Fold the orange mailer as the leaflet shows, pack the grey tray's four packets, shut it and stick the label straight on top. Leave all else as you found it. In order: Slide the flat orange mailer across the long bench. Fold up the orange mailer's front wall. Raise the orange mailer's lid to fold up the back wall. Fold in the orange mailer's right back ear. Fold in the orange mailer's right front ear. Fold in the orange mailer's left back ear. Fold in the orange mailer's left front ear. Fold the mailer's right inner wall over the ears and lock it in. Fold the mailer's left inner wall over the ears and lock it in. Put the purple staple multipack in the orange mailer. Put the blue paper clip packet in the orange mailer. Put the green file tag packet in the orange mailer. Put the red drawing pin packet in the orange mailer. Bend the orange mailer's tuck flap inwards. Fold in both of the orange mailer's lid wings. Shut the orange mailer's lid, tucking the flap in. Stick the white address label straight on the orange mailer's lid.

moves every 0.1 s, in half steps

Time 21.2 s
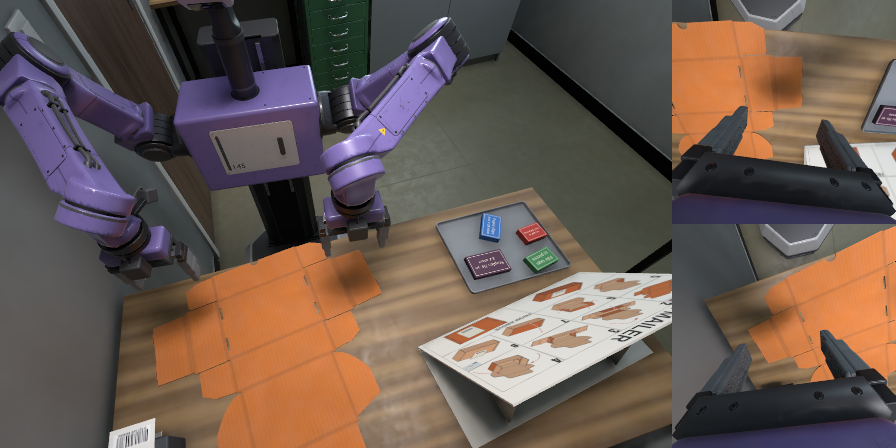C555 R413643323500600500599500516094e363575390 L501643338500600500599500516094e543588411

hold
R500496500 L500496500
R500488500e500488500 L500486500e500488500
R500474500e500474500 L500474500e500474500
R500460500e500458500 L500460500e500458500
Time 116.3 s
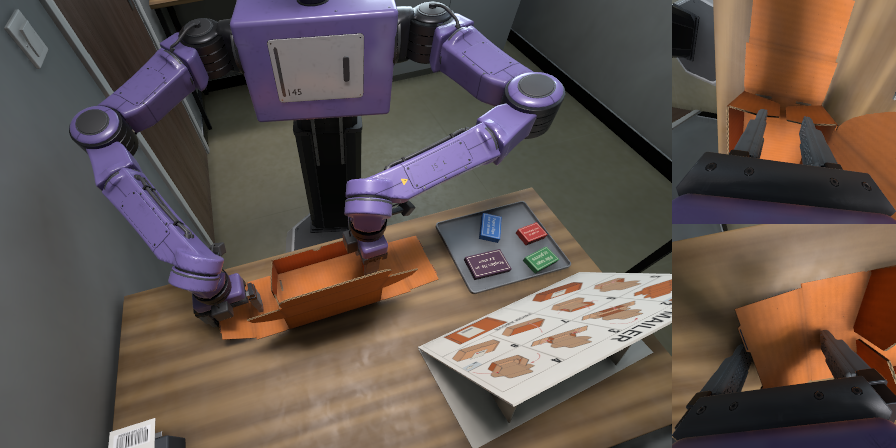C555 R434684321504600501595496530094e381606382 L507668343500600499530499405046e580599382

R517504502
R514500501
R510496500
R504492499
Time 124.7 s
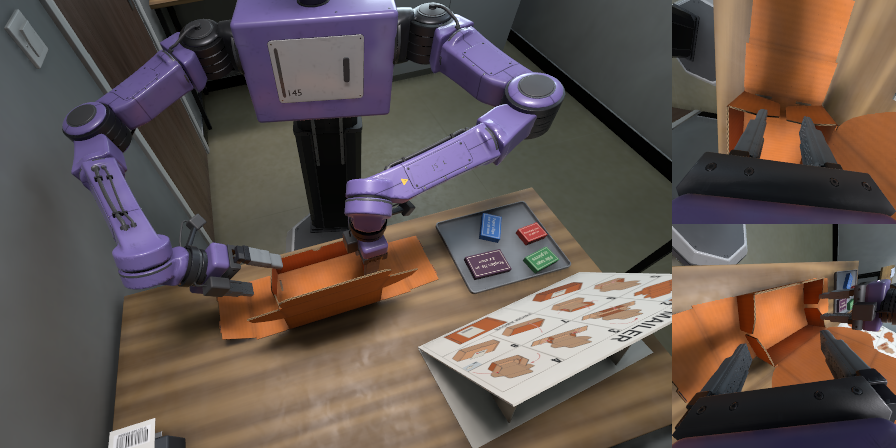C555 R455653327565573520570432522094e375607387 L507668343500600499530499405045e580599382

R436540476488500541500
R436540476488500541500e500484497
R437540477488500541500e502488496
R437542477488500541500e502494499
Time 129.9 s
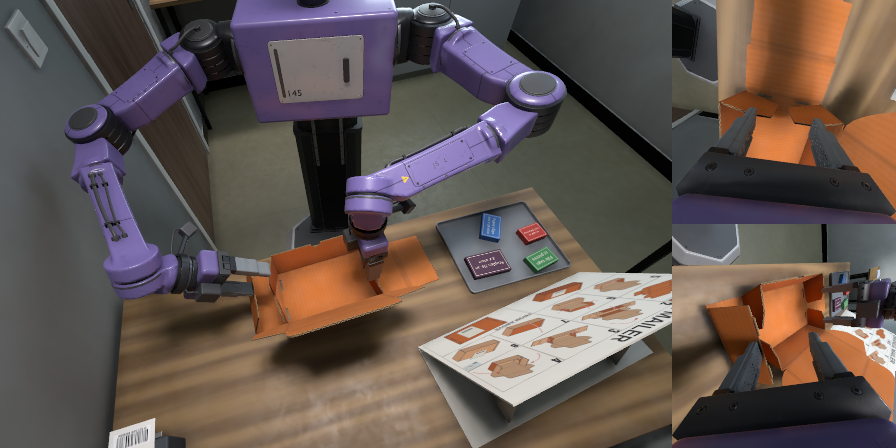C555 R454654328572566522563425519065e374609388 L507666343500600499530499405072e580599382

R557492515
R538496508
hold
hold
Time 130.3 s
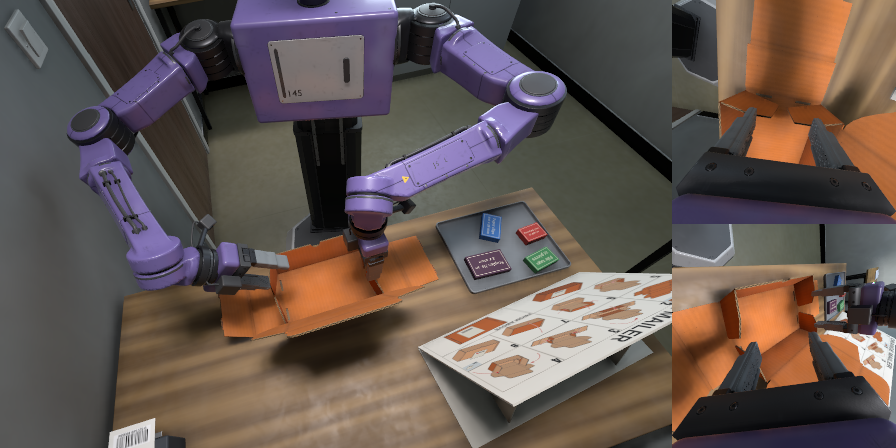C555 R462653330572566522563424519065e375609387 L507666343500600499530499405072e580599382

hold
R500502500
hold
R477504491498500504460
R433510475496500514460
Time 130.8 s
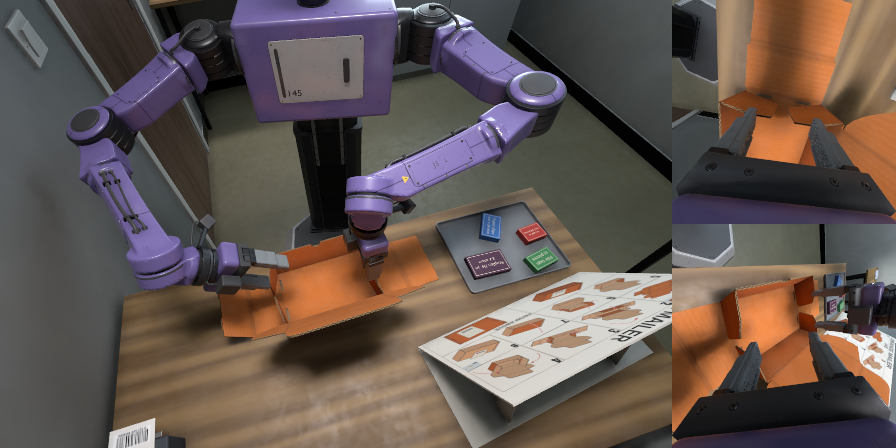C555 R462653330572565522563424519065e375609387 L507666343500600499530499405072e580599382

R394516460494500524460e486484511
R376522454492500528475e489482506
R374530451490500532500e496488501
R375538450489500537500e502490496
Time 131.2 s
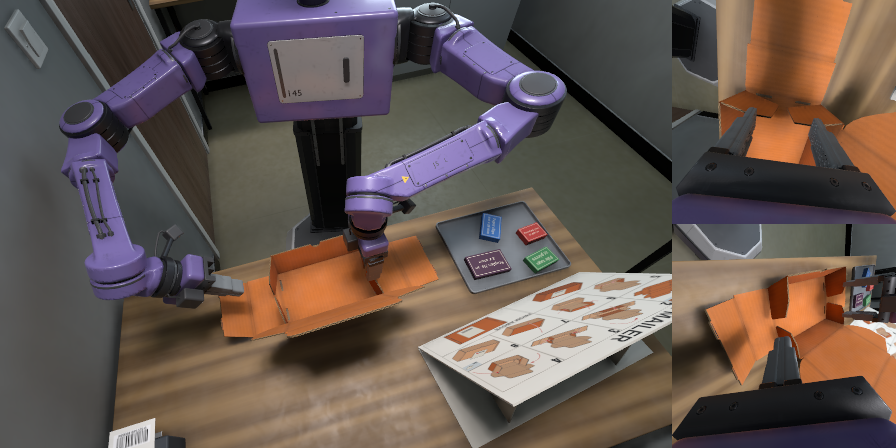C555 R443656324563575519572434522000e373606388 L507666343500600499530499405072e580599382

R389558454491500536500
R413582463492500528500
R452598480498500510500
R499600496504500486500
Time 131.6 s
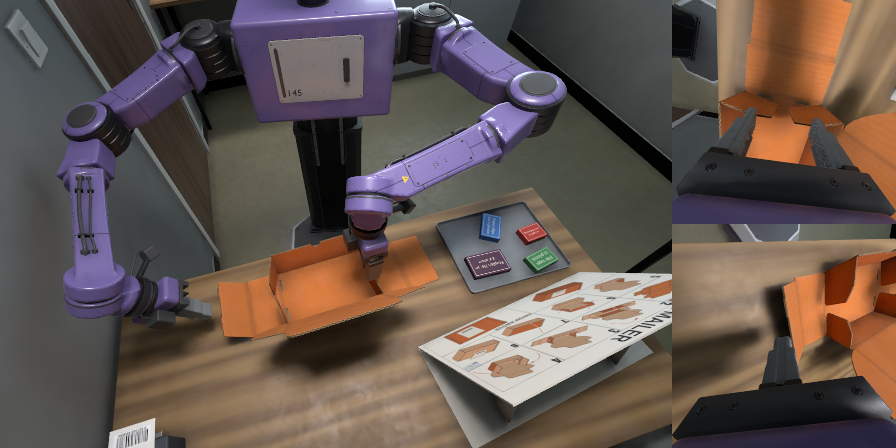C555 R424667316548587514583450525000e375608387 L507666343500600499530499405072e580598382

R535582508509500470500
R554552515509500464500
R557524515510502465500e517542499
R556508514509500470500
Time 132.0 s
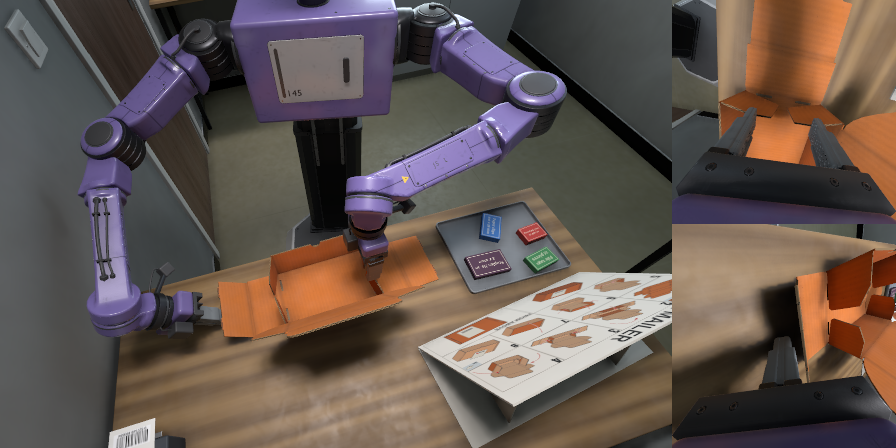C555 R431680318564575519571434522000e379616386 L507666343500600499530499405072e580598382

R550496513508500475500
R545482510505500481500
R539468509
R537456511502500493500
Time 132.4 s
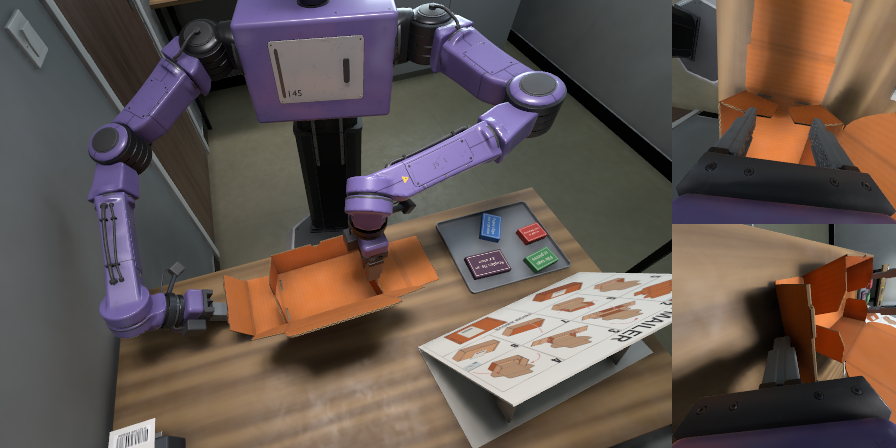C555 R439678320573565522562424519000e380619386 L507666343500600499530499405072e580599382

R545450510
R550452510502500499500
R555460509e497490500
R556470508e503496497
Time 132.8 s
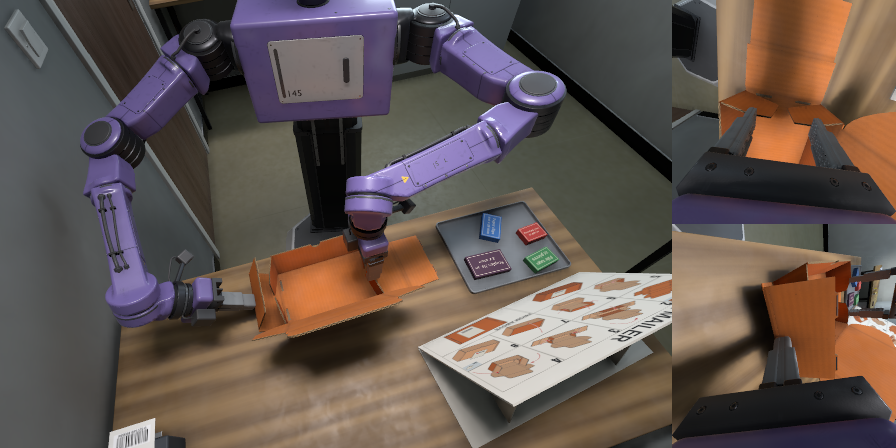C555 R447669322573564522562423519000e378615386 L507666343500600499530499405072e580599382

R558480507e508500494
R555488504e512500490
R545494504
R527502501
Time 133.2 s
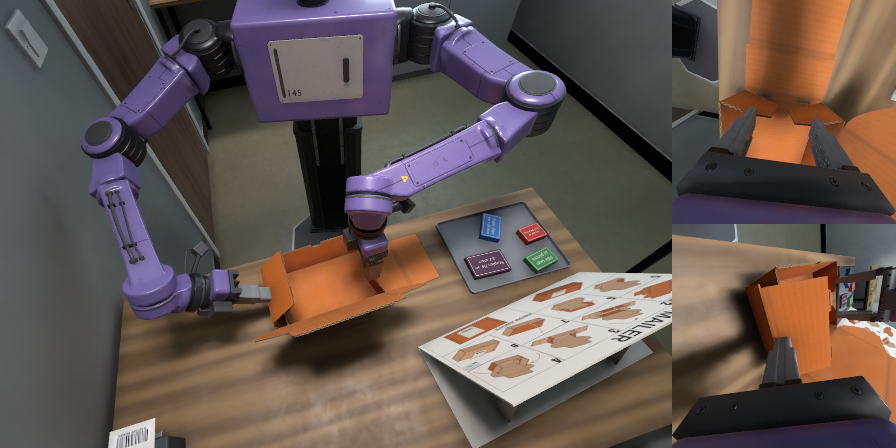C555 R456665324573564522561423519000e380615385 L507666343500600499530500405072e580599382

hold
R505510496
hold
hold
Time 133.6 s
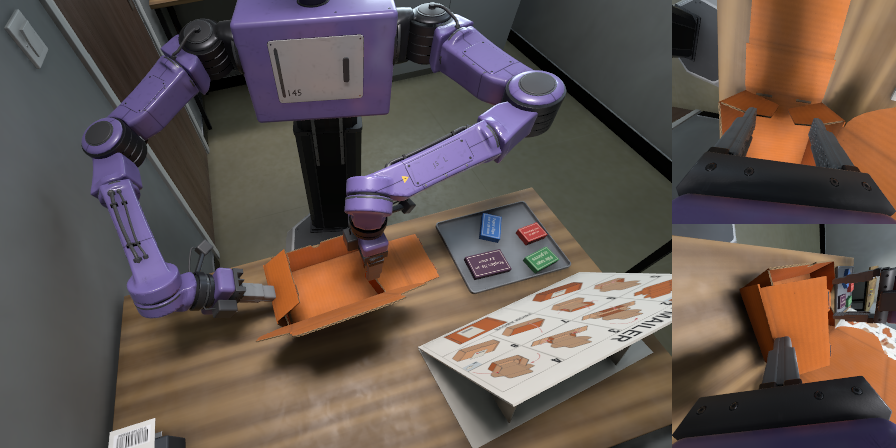C555 R458665324574564523561423519000e380615385 L507666343500600500530500405072e580599382

R503506497 L502514499500502500495
R503502500 L502516499
R507502502 L502516499500502500495
R510502502
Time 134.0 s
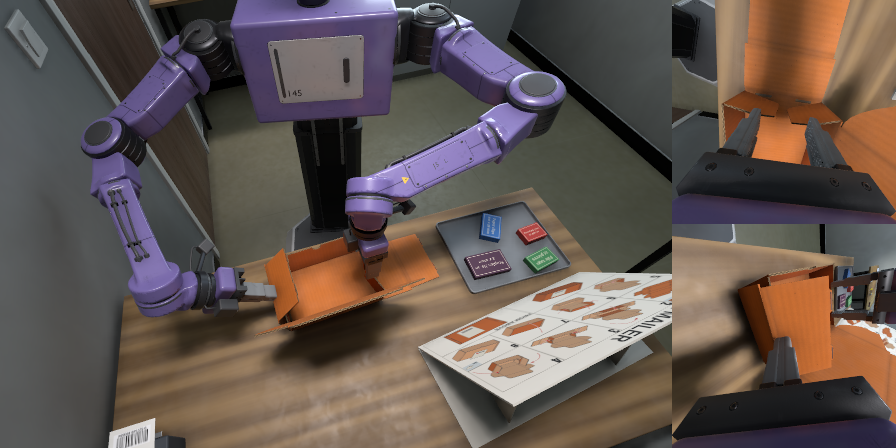C555 R458664324574564522561423519000e379615385 L507667343500600499530499404061e580599382

R513502503 L501516502502500499495
R514502504 L501518502
R513502503 L503518500502500499495
R511504504
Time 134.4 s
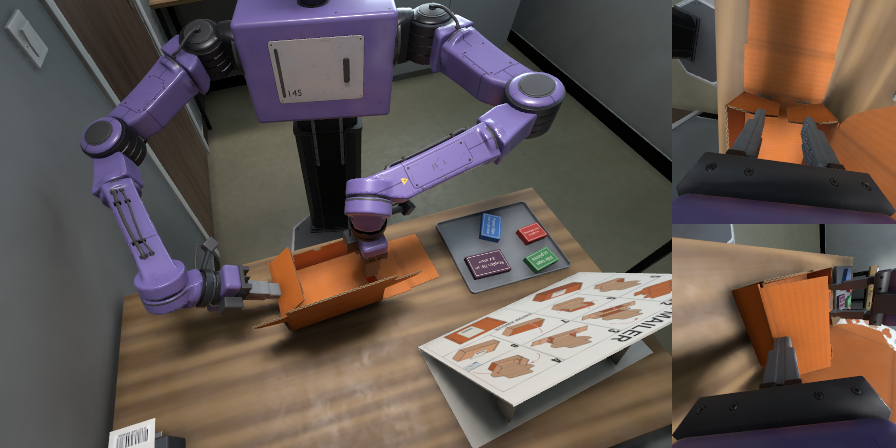C555 R460664325573564522561423519000e380614385 L507667343500600500530500405050e580599382

R507504502
hold
hold
R502500499504496489500
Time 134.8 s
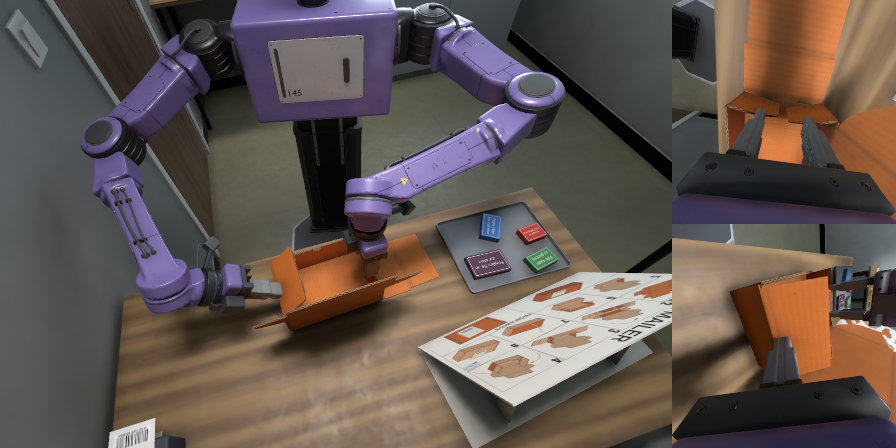C555 R461664326574564522561423519000e380614385 L507668343500600499530499404050e580599382

R502498499506494476500
R500498500510494468500
R500502497510498468500
R500502497508500478500
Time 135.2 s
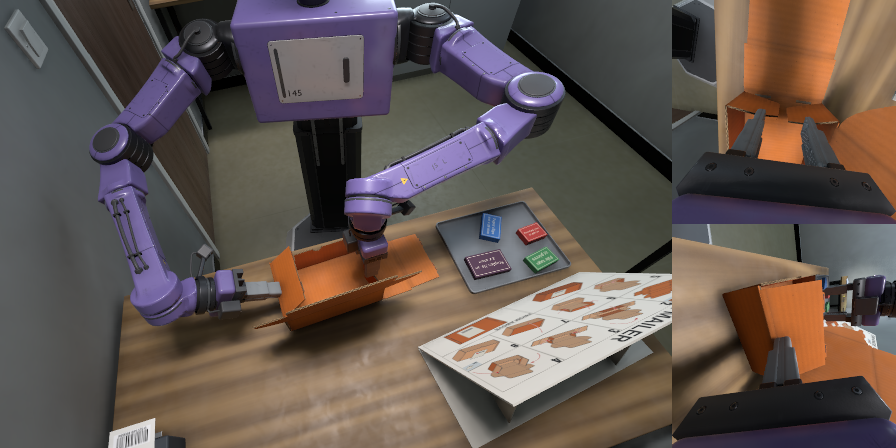C555 R461663326583548528545412515000e381618385 L507668343501600499530499404050e580599382

R500504497504500489500
hold
hold
hold
R502504496500500500540
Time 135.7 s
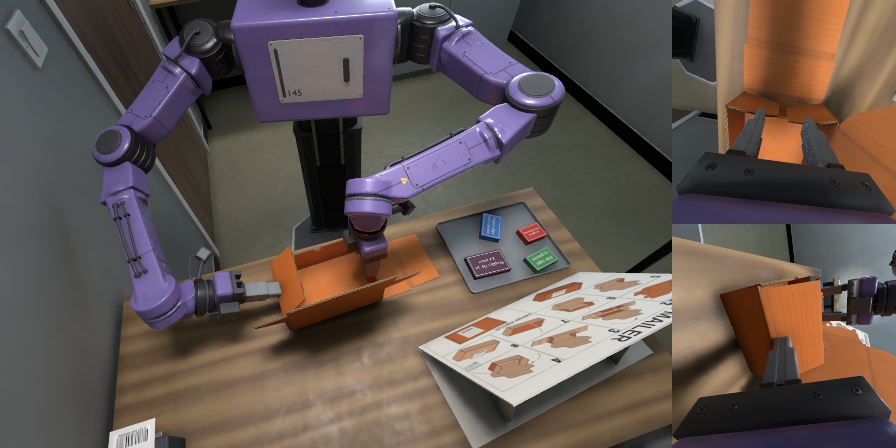C555 R461663326585545528543411515000e382620385 L507668343500600499530499404050e580599382

R502504496500500500540
R499512498500500503540
R502510496500500500526 L500516500
hold
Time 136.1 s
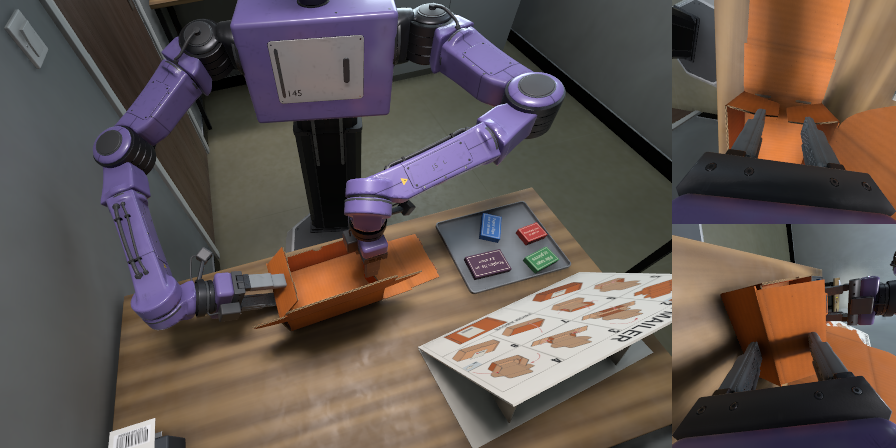C555 R461664326585545529543411515065e382620385 L507668343501600499530499405050e580599382

R500500497
R503500495498500504500
R511502488496500511500
R517500483496500517500
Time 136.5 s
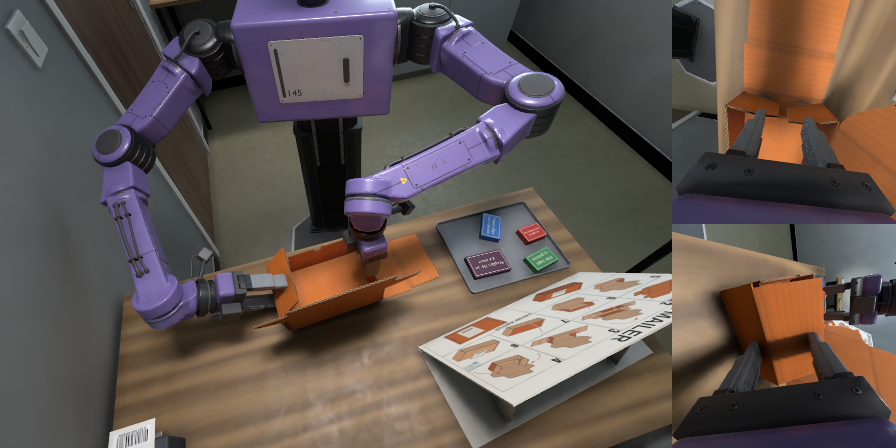C555 R462664325583549528546413516065e383619384 L507668343501600499530499405050e580599382

R520502481494500521500e517486483 L503516500501500502500
R521504485492500525500e513484487
R522508492491502530500e507480489
R518514500490502535500
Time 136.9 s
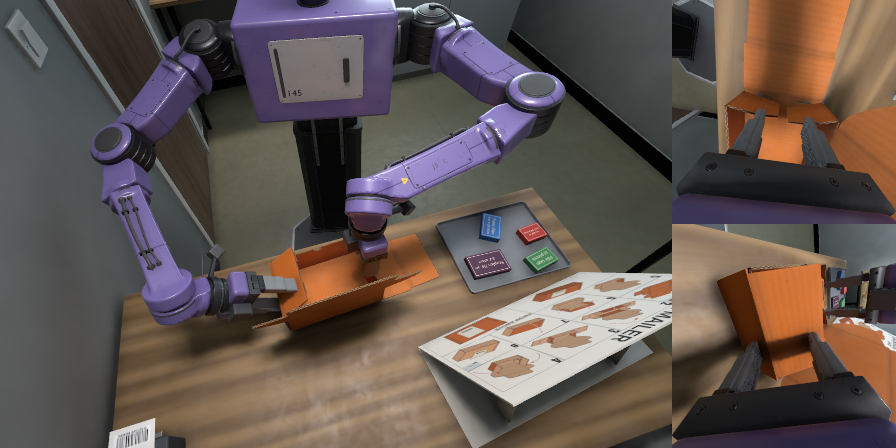C555 R465664323575561525558421520065e385616382 L507668343500600499530499405050e580599382

R515518503490500535500
R511526501488500536500
R510532500488500539500
R507538499483502542500
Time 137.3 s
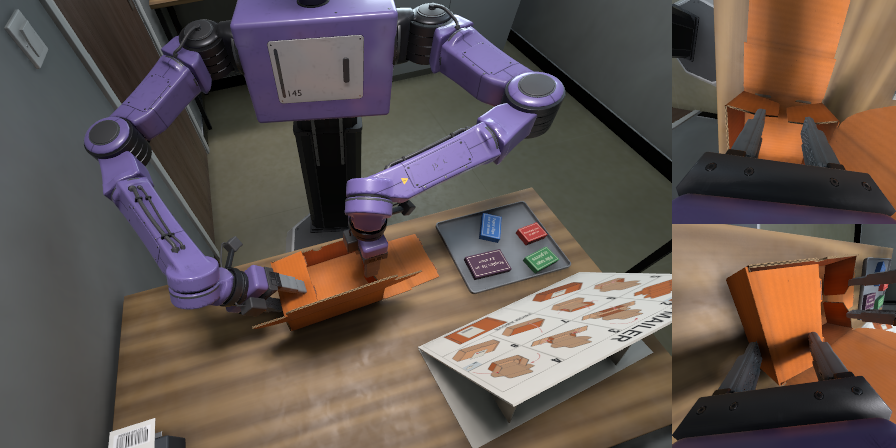C555 R467669324556580519576441525065e386611379 L507668343500600499530499405050e580599382

R504538499476506543500e506476492
R500536497466510541500
R495532497455512537500
R488526495448512535500
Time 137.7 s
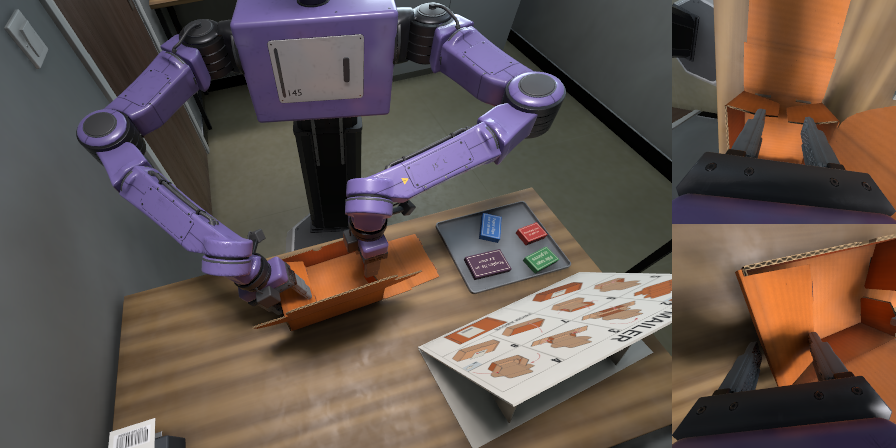C555 R467675324535594496590468530065e386606379 L507668343500600499530499405050e580599382

R479520494442512533500e478474511
R477512491439508533500e482482510
R477504491437506531500e489490506
R480496491437502531500e498498501
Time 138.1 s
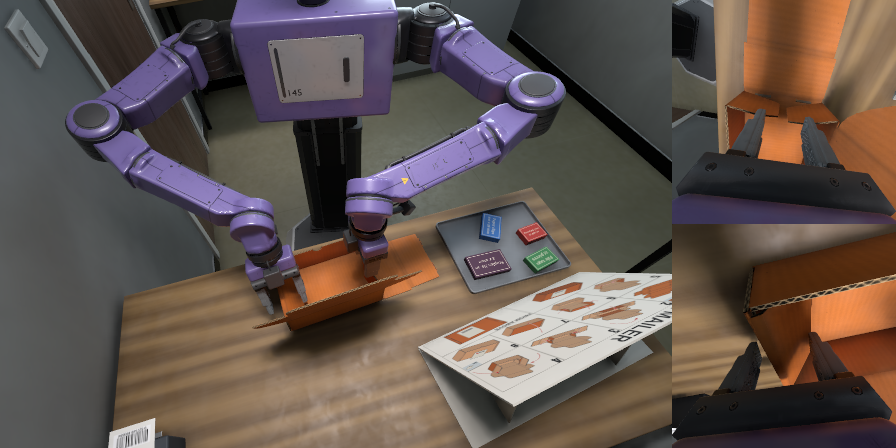C555 R463676323516590459595498532065e383602380 L507668343500600499530499405050e580599382

R484492493437498531500e500506500
R489492493449496524500e504514499
R496494495
R498498494489498506500
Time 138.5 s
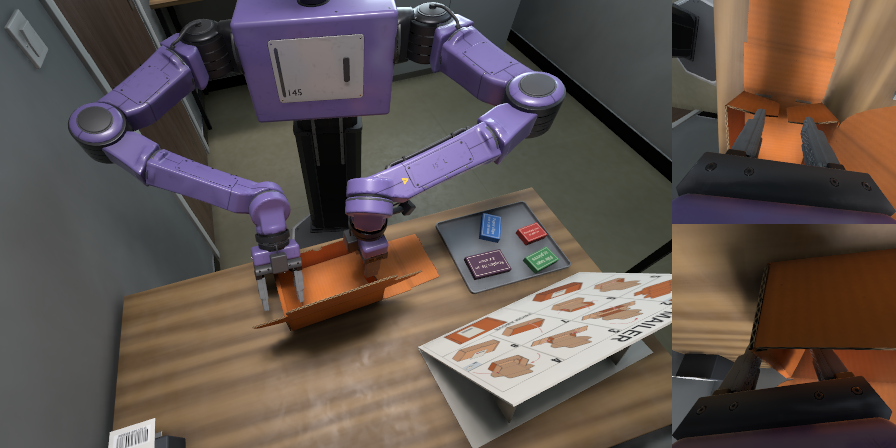C555 R461675323506577436593518531065e383603380 L507668343500600499530499405050e580599382

R499502496
hold
hold
R500502497500500500460
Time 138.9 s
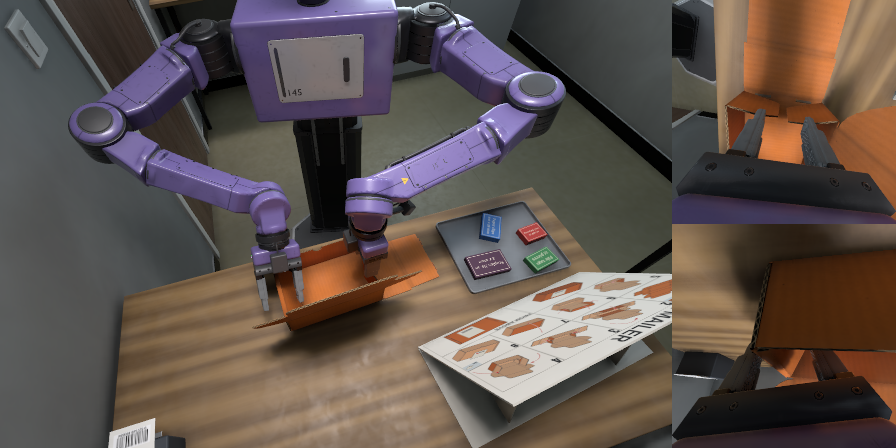C555 R461675323506576436593519532065e383603380 L507668343500600499530499405050e580599382

R500502497500500500460
R499502496500500500460
R496504495500502503490
R500508497500502503491
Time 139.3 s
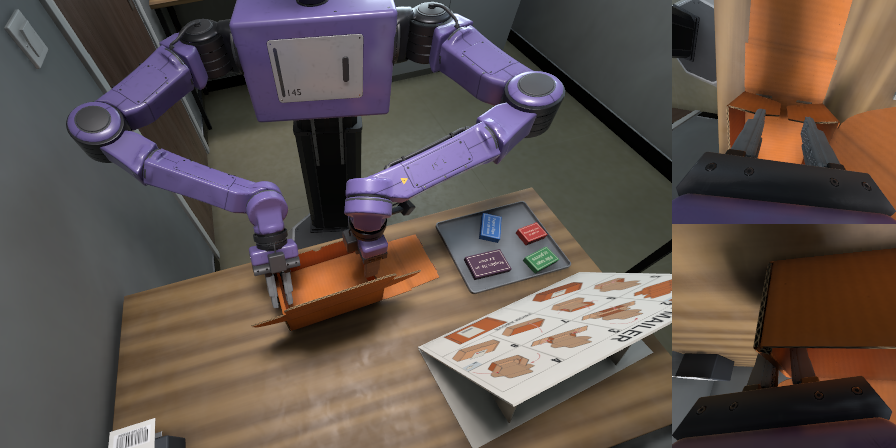C555 R461675323507576436593518532021e382603381 L507668343500600499530499404050e580599382

R503504497499502506490
R502502499500500503491
R500506497499500506492
R500506497499500506492
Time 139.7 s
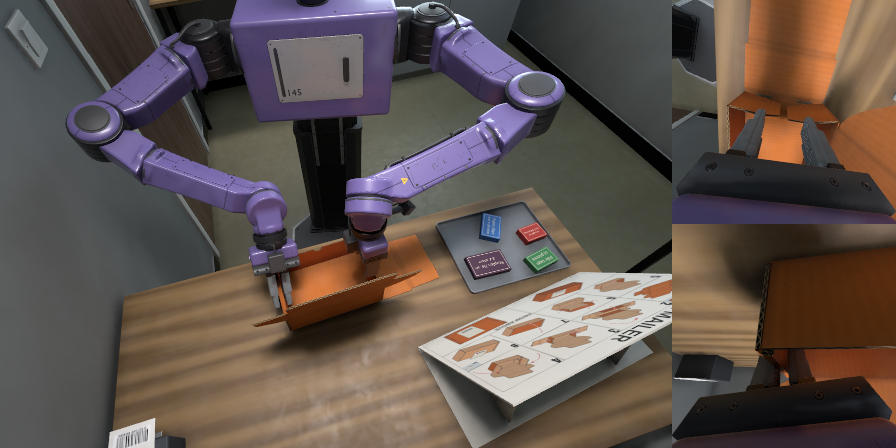C555 R461674323509577436593516532016e382603381 L507668343500600499530499404050e580599382

R500506497498502507492
hold
hold
R500506497498502510500
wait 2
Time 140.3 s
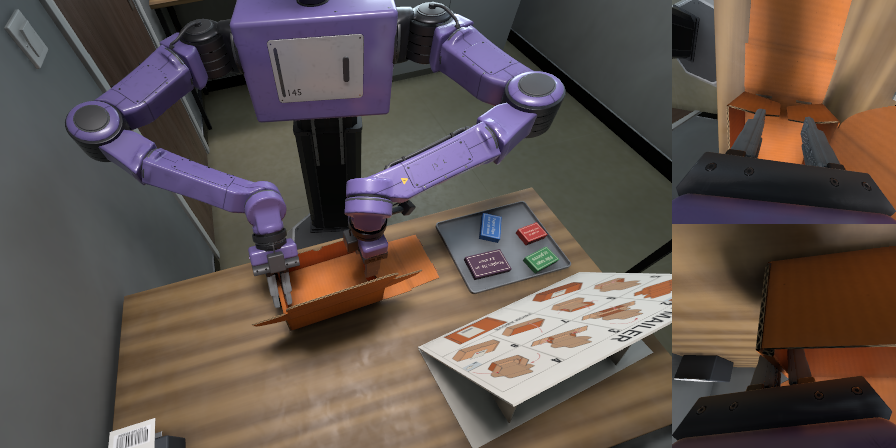C555 R461674323509577436594515532015e381603381 L507668343500600499530499404050e580599382

hold
R500508497498502510508 L502504499
R500512497 L503490500500496500500e500500500
R500520497 L506474501501482502500
R500524497499500506508 L508460504501464502500
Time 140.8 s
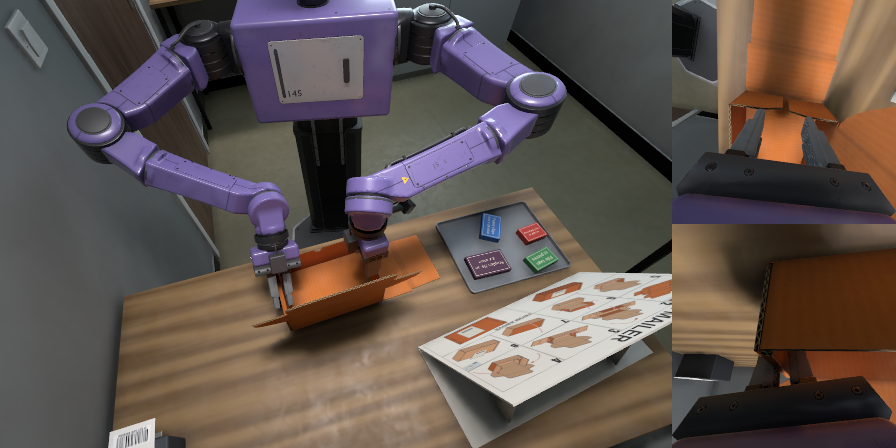C555 R461675322508576436593517531017e382603381 L507666343500600500533500406050e581598382

R499536498 L512458505501448502500
R499546498500500503508 L517470504501440502500e517468512
R500550500501502504508 L520480502501436502500e517480512
R499544498502500506508 L525488502503436503500
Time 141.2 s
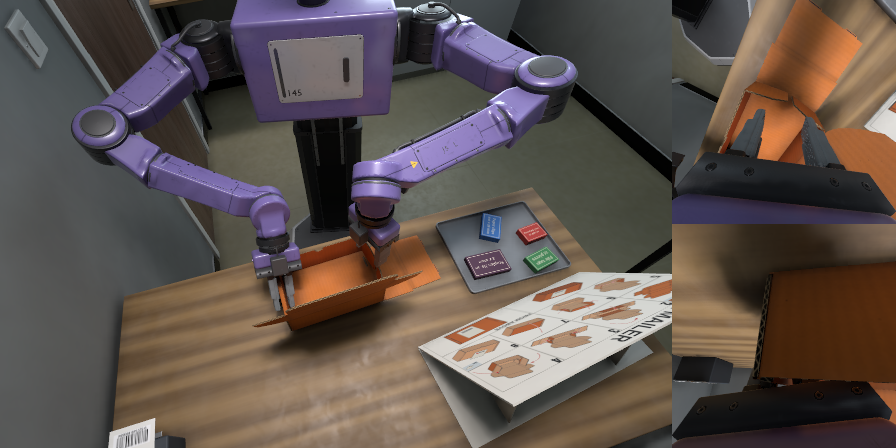C555 R461678322508575435593517531020e383605381 L510659344499600499564500423050e584593384

R499536498 L528492505503436503500
R499534498501502504508 L531498506503436503500
L528498503501436502500e522486518
L529502504503436500500e524488519
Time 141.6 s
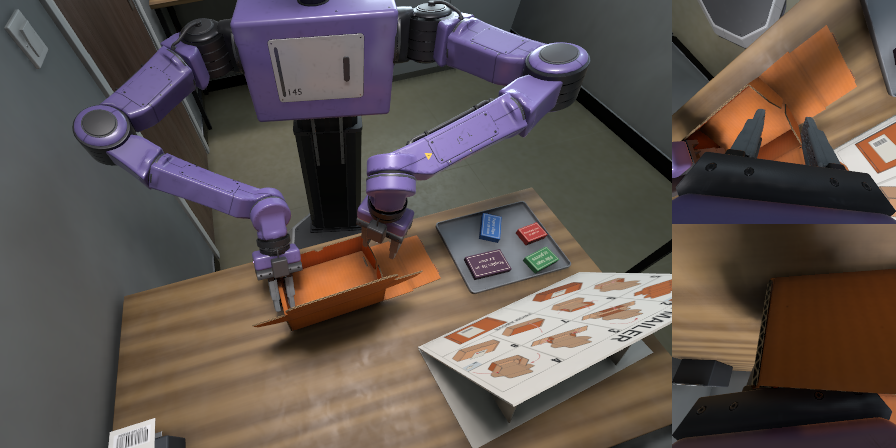C555 R461680323507577437593518532021e384605380 L515658346498600499589502455050e588589388

L529502504503436500500e524490519
R500526497 L531502506503436503500e522488521
R500520497 L529502504501436502500e522488521
R500512497 L529504504501436502500e524490522
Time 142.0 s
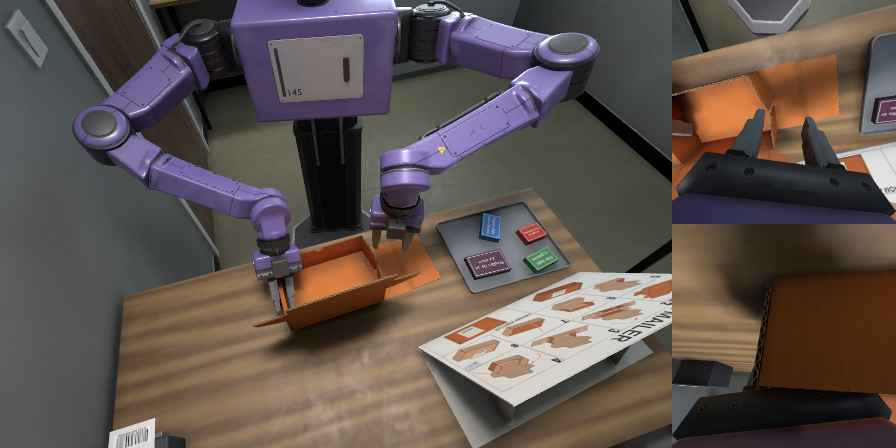C555 R461680323507577437593518532021e384605380 L520658348497600499600503494050e592587391

L531502503501436502500e519490520
L528502505503440503500e519492520
L521500503501458502500
hold
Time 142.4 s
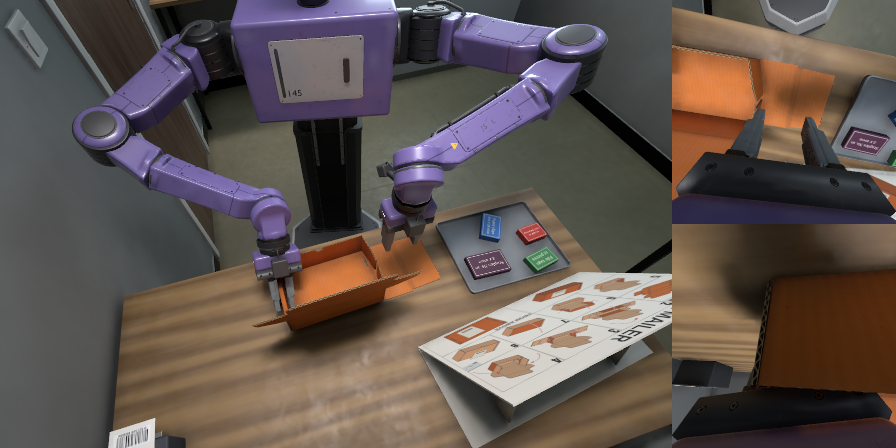C555 R461680323507578437593518532021e384605380 L525658349496600498596504528050e596586395

hold
hold
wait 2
L500502497
L501502494
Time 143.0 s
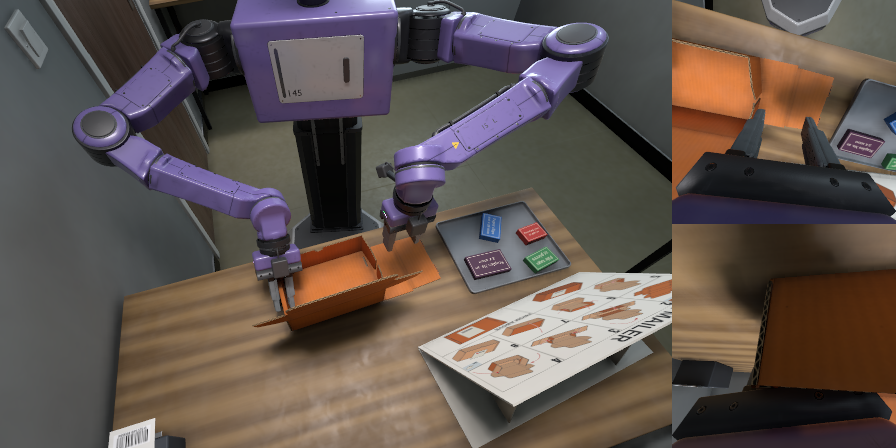C555 R461680323507578437593517532021e384605380 L526658349496600498595504532050e596586395

hold
L500502497
hold
hold
hold
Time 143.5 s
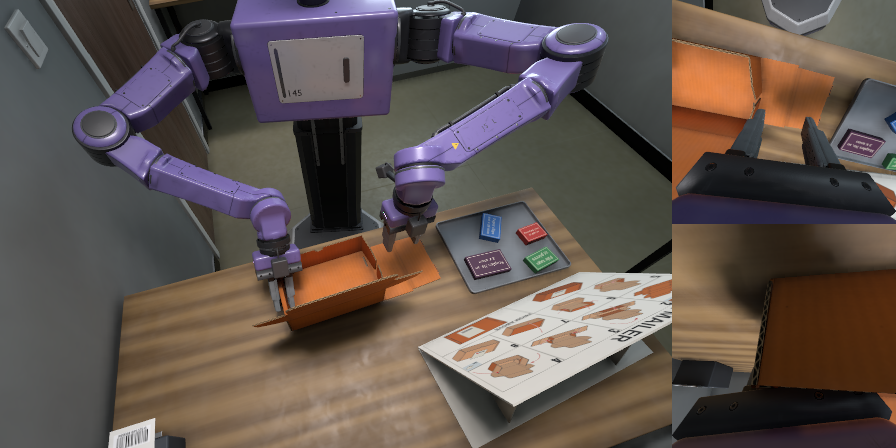C555 R461680323507578437593517532021e384605380 L525658349496600498595504532050e596586395

R502504496
R500500497494504502500 L499504493500502500500
R479498499494512502500 L489510478500510500500
R451500504495522504500 L477516459500522500500
R430502509497530503500 L467518447500528500500
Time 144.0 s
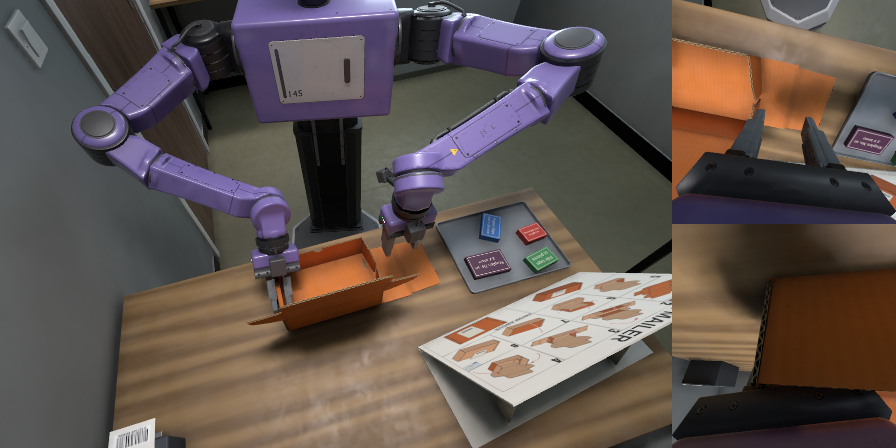C555 R460679323504577436594518528021e382605381 L525659347496600498596504529050e593586393

R428502510497530503500 L464518444500530500500e453520459
R448502507497520503500 L474514459500520500500e471518475
hold
hold
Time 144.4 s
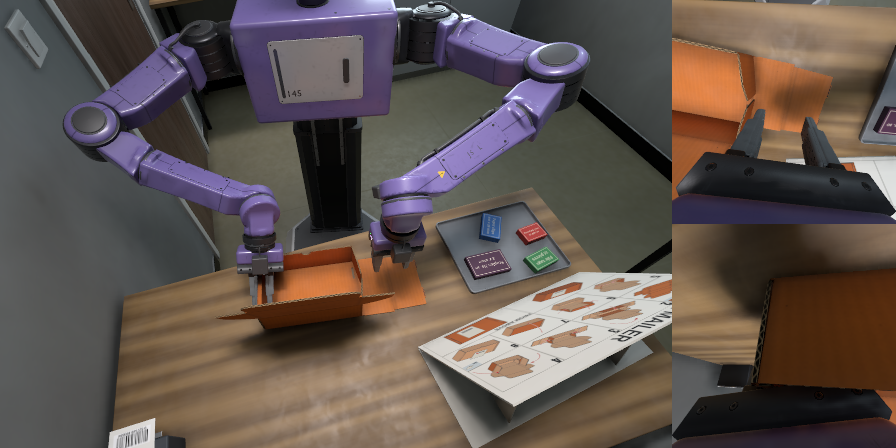C555 R449679325495577436598517513021e378604384 L519662338496600500599504513050e587589387

hold
hold
hold
hold
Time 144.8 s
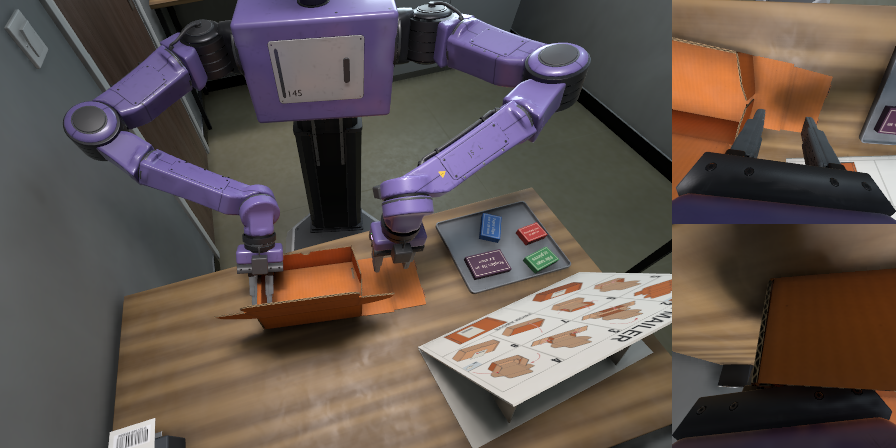C555 R449679325494577436598518513021e378604384 L519662338496600499599504513050e587589387

hold
L498500501
hold
hold
L500500500
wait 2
R499508498 L520530502500502500540
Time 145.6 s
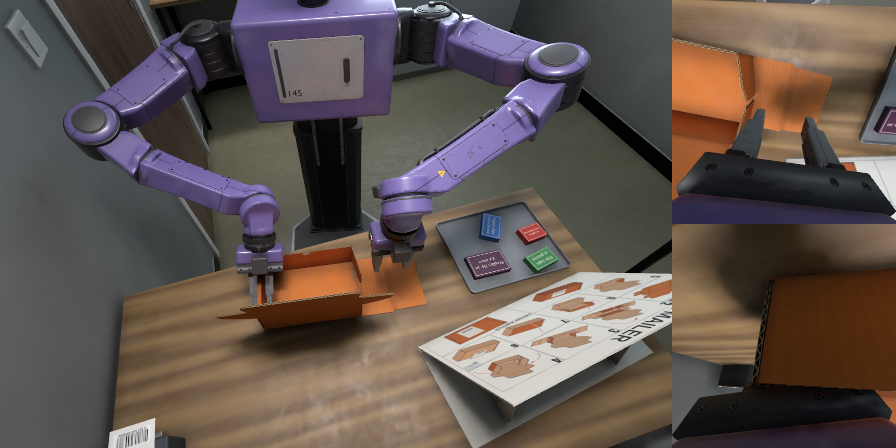C555 R449679325494577436598518513021e378604384 L519662338496600499599504513050e587589387

R499512498 L538560502500502500540
R499514498 L552584503500500500532e526544515
Re504514499 L550582500500500500500
L533558502
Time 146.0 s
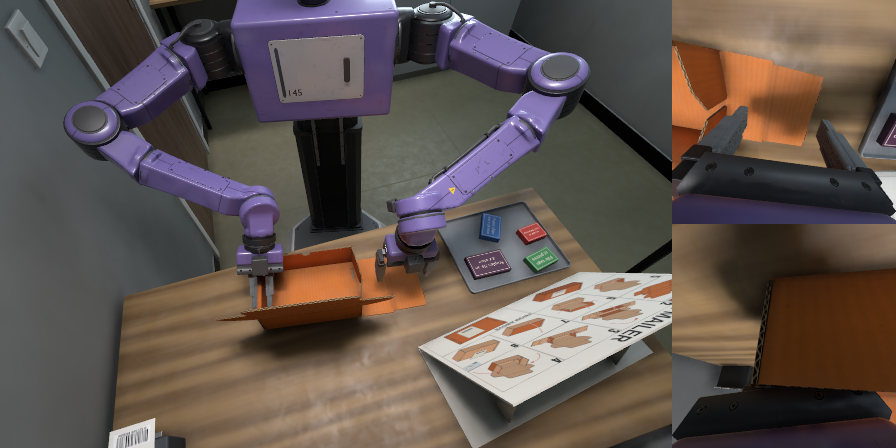C555 R449679324495578437598518513021e378604384 L528676339496600500599504512094e591595390

L516528500
hold
hold
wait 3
L499516498
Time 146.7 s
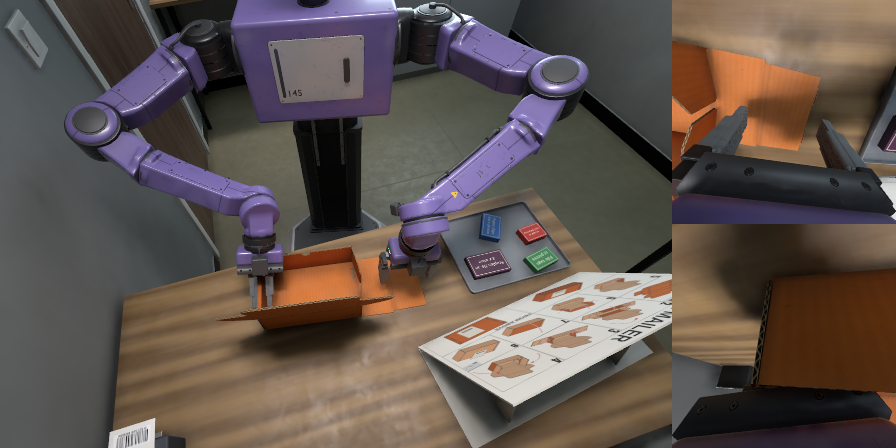C555 R449679324494577437598518513021e378605384 L529678339496600499599504512094e592597390

L497530497
L496536498501500502500
L495528497
L487516497
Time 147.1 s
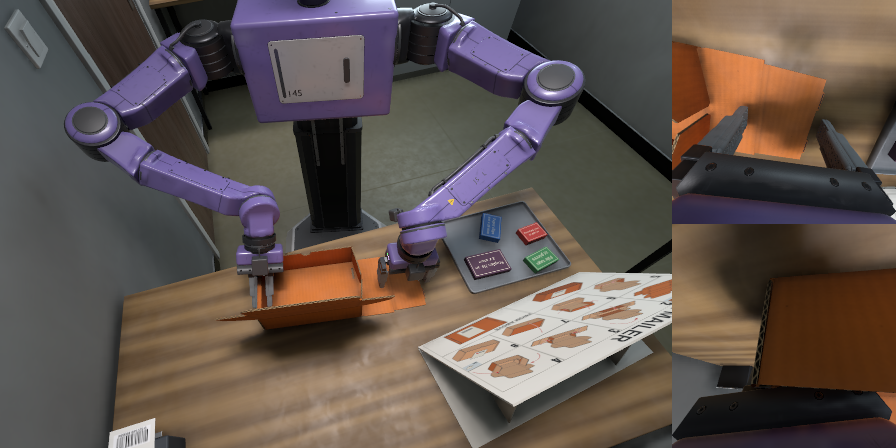C555 R449679324494577437598518513021e378605384 L528683339496600500599504512094e591599389

L482508497
L482504497
L485502497
L490498498
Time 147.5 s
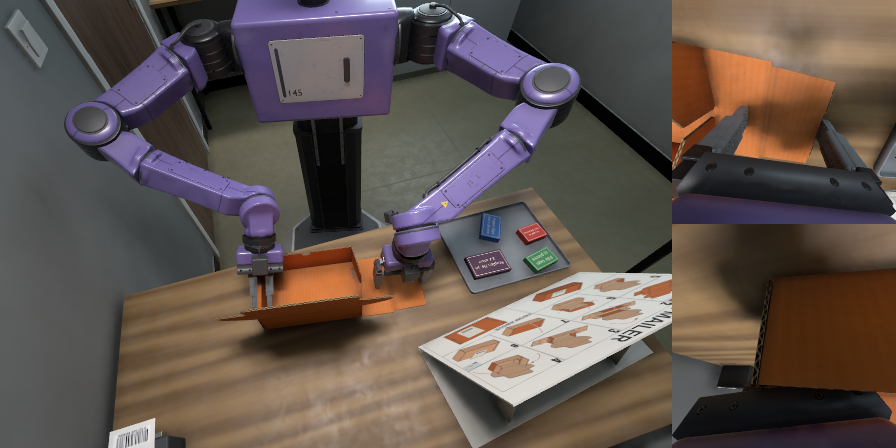C555 R449679324495577437598518513021e378605384 L526684339496600500599504512094e589599388

L493494498
L493490498
L493486498
L493486498
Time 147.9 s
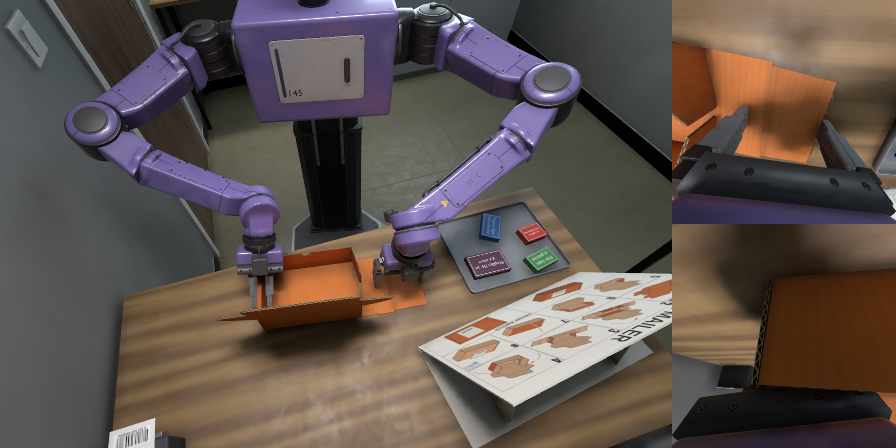C555 R449679324494577437598518513021e378605384 L526682338496600500599504512094e589598388

L493488498
L493492498
hold
hold
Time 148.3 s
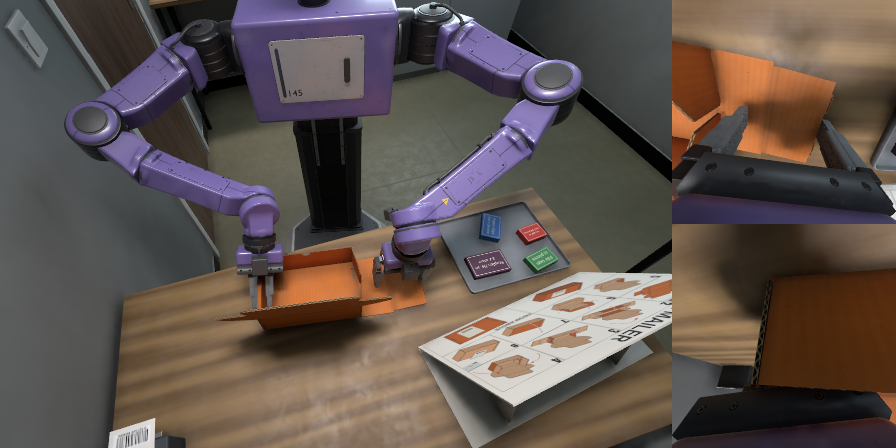C555 R449679324494577437598518513021e378605384 L526681338496600500599504512094e589597388

hold
L497504500
L500510500
L506514501
L511512501e509512508
